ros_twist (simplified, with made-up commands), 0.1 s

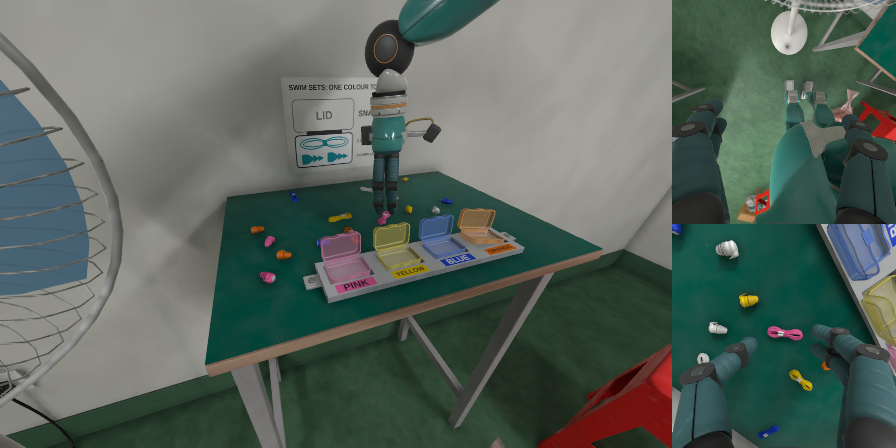R 405 -440 49, -9 -4 -99, -49 87 1, 60, tips 0 -39 145, 12 38 146, -12 38 147. L 259 169 317, 0 0 -100, 0 -100 0, 126, tips 0 75 145, 12 -74 147, -12 -74 147. Base. Head -45 31. Camera 171 -64 246, 61 -61 -51, -71 -71 0

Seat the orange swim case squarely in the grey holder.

right_twist: {linear: {x: -0.005, y: 0.001, z: 0.035}, angular: {x: 0.00, y: 0.00, z: -0.07}}
right_gripper: {position: 0.058}
right_thumb: {thumb_x: 0.000, thumb_y: 0.023, thumb_z: 0.003}
right_index: {index_x: 0.000, index_y: -0.022, index_z: 0.000}
right_middle: {middle_x: 0.000, middle_y: -0.021, middle_z: 0.000}
left_twist: {linear: {x: 0.000, y: 0.000, z: 0.000}, angular: {x: 0.00, y: 0.00, z: 0.00}}
left_gripper: {position: 0.126}
left_thumb: {thumb_x: 0.000, thumb_y: 0.000, thumb_z: 0.000}
left_index: {index_x: 0.000, index_y: 0.000, index_z: 0.000}
left_middle: {middle_x: 0.000, middle_y: 0.000, middle_z: 0.000}
cmd_vel: {linear: {x: 0.000, y: 0.000}, angular: {z: 0.00}}
head: {pan: 0.00, tilt: 0.00}
